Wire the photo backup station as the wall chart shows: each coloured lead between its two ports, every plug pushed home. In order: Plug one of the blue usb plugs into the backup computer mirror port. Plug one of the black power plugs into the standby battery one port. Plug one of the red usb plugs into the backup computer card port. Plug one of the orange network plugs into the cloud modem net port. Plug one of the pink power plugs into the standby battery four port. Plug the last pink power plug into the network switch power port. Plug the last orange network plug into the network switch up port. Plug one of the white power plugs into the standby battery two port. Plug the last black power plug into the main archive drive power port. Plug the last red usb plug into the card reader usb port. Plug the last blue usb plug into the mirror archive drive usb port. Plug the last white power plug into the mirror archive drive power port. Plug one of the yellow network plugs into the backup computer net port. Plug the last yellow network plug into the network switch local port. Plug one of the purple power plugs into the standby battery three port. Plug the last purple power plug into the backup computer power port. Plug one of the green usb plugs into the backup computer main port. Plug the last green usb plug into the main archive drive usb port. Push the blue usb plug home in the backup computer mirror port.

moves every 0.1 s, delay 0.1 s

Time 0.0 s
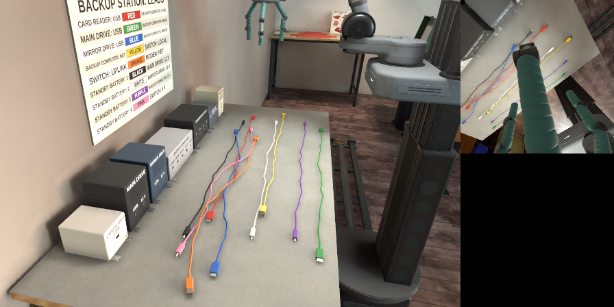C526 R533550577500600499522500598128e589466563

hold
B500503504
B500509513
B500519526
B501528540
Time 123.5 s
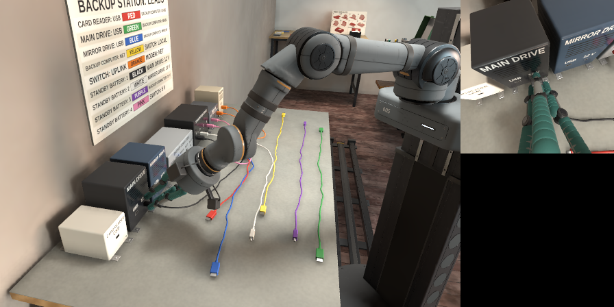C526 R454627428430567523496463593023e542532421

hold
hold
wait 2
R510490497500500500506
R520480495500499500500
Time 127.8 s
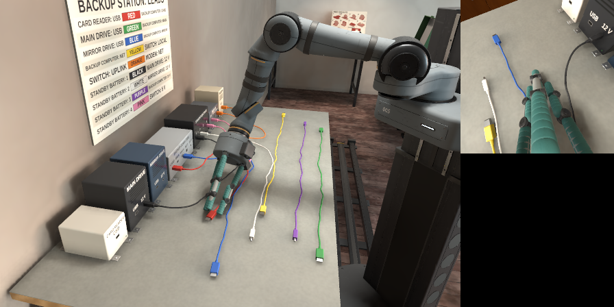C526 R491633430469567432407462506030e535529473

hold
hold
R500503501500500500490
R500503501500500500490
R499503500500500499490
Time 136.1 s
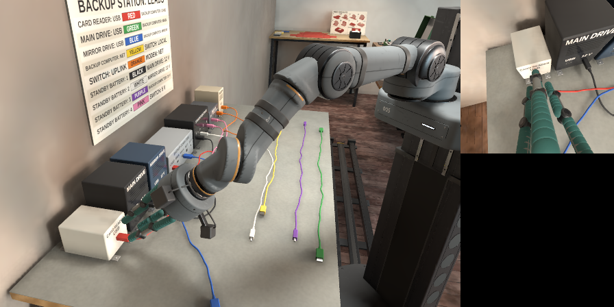C526 R453619393427566518489463592031e546535405

R515493492500487503500e515479501
R514497490500484503500
R514498488501482504500
R512499488500481504500
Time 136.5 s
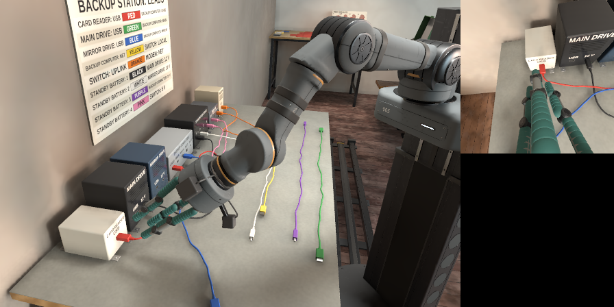C526 R460615389423563504474462589031e552525405

R512500488500481504500
R512500488500481503500
R512500487499481503500
R512500488499480502500
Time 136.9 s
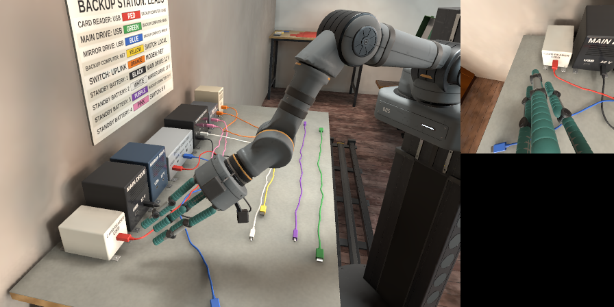C526 R466615384421559482452460578031e555523410

R512500487499480501500
R512499488499480501500
R512499487499480502500
R512500488499480502500
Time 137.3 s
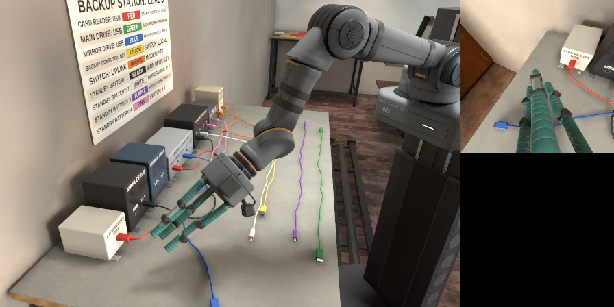C526 R471615379428556460433459562031e551521417

R513500488499479501500
R512500489500480500500
R512499489500480499500
R512499489501479499500
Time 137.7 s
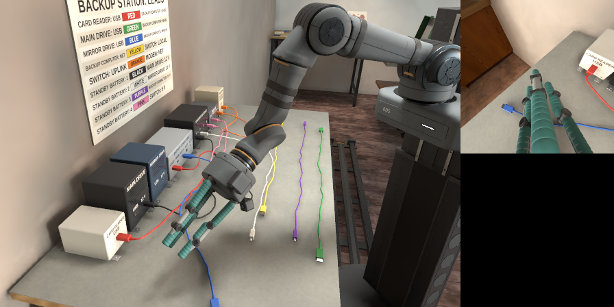C526 R477615374442555441419458541031e545521424

R512499490501479500500
R511499491501480500500
R512500490501480499500
R513502490502480499500
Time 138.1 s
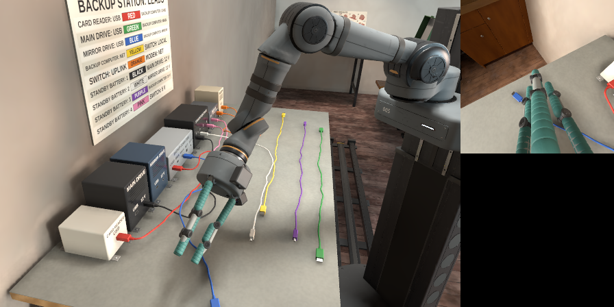C526 R483615369462557427410459515031e539521430

R513504490502481500500
R513508490503481500500
R514511490504481500500
R514513491505481500500
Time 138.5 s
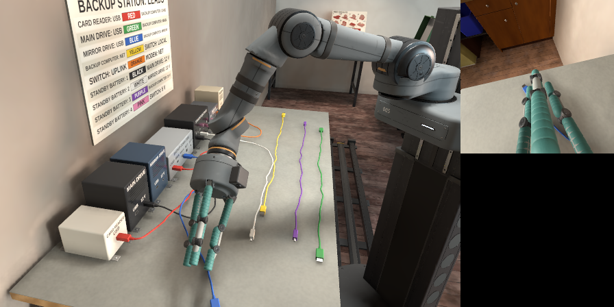C526 R489617365485560422409460487031e534525432

R514513491505483500500
R511510493504486499500
R508507495503489500500
R504504498501494500500
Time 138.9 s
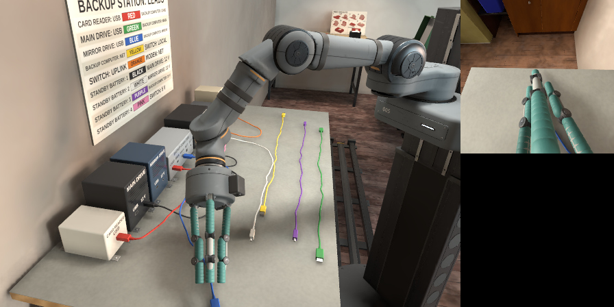C526 R494622361505566425416462461031e531533431

R503502499500498500500
hold
hold
hold
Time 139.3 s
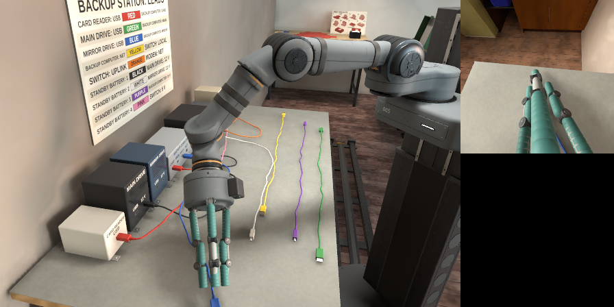C526 R496623360509567426418463456031e531536430

R499510499
R500519499500499500500
R500521499
R500518499
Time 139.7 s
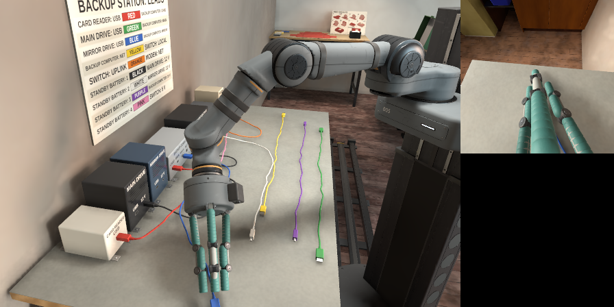C526 R496627360510567426418463456031e531540430

R500513500
R500509500
hold
R500502500
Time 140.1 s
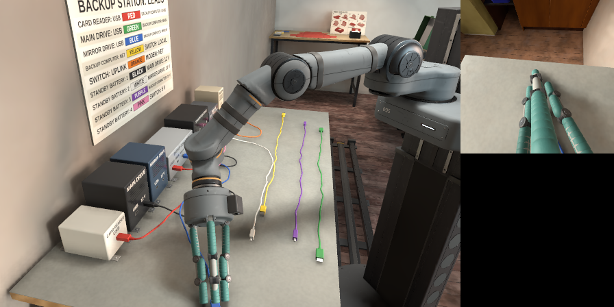C526 R496633360510567426419463455031e531547431

hold
hold
R500503500501500500490
R500504500501500500490
R500504500500500500490
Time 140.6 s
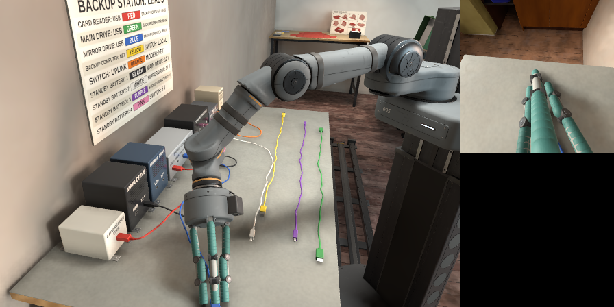C526 R496633360510567426419463455030e531547431

R499503500500500500472
hold
hold
hold
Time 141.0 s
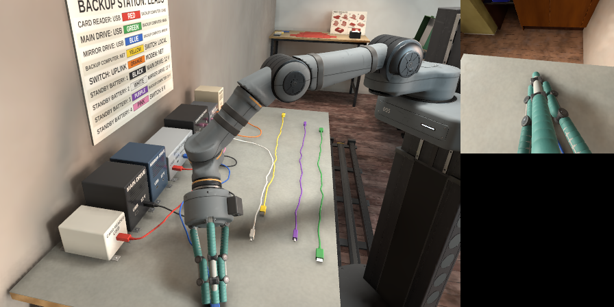C526 R496634360510567426419463455021e531547431

hold
R500489500500501500500
R500476502499503500500
R499471506499507500500
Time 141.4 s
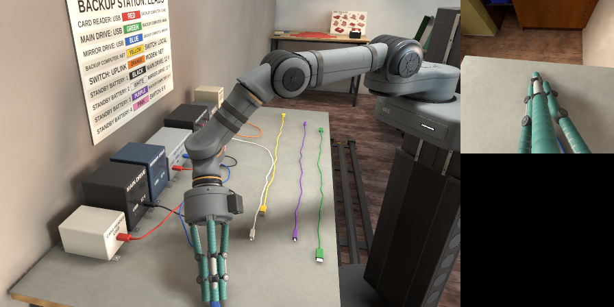C526 R495631360509566426418463457020e531545431

R499475510498510500500
R498481514496514500500
R496485516496517500500
R496486518496518500500e512478504
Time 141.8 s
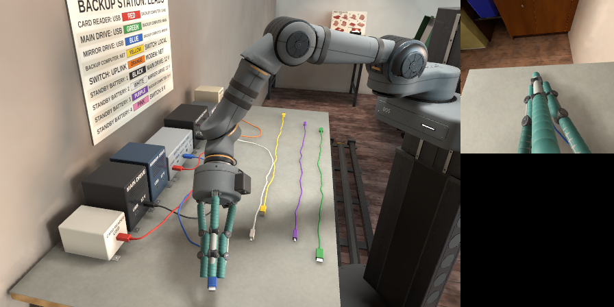C526 R494621365494563423412460474020e532528432

R497487518496518500500e514482503
R498489517496518500500e511483504
R497491517497518500500e510485502
R496495518498518501500e513490499
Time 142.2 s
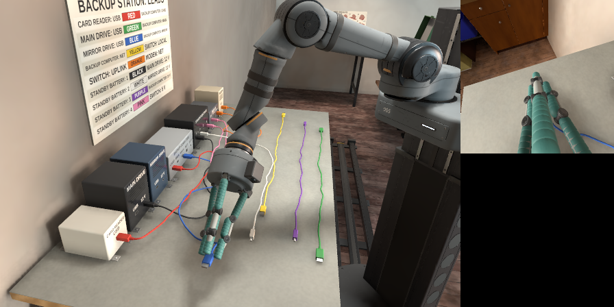C526 R493615373472559424409459502020e537519434

R497498517499519501500
R498499517499519501500
R497500517499519501500
R496500518498519501500
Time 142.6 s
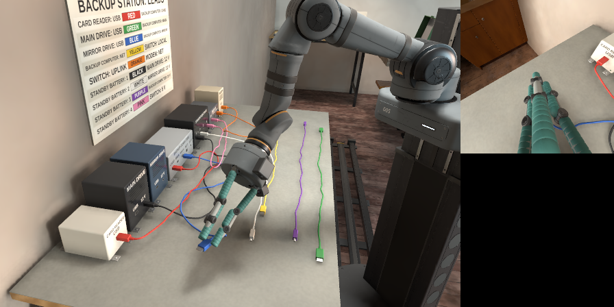C526 R492614381451557434414458528020e543516433

R497500518499519501500
R497500518499520501500
R495500516499520500500
R493501514500520500500
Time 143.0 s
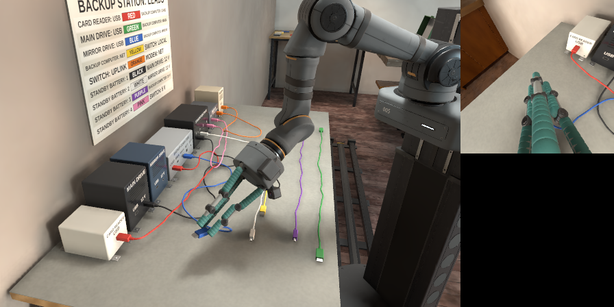C526 R491614389433555449426458553020e549516429

R490501513500519500500
R488500512500520500500
R488500512500520499500
R488500511500520499500
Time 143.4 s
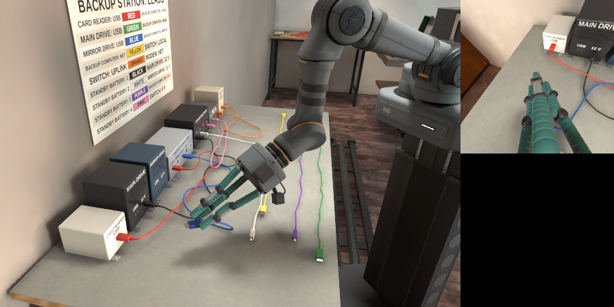C526 R486614395422555470444459572020e554516422

R488499511501520500500
R488499511501520500500
R488499510500520499500
R488500510500520499500
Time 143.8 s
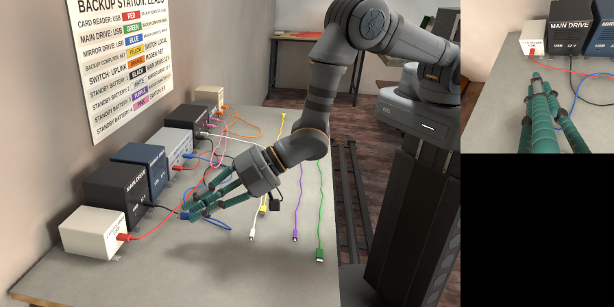C526 R482614401417556494466459584020e559517413

R489500511500519500500
R490500513500519500500
R490499518500519499500
R492499528499519498500
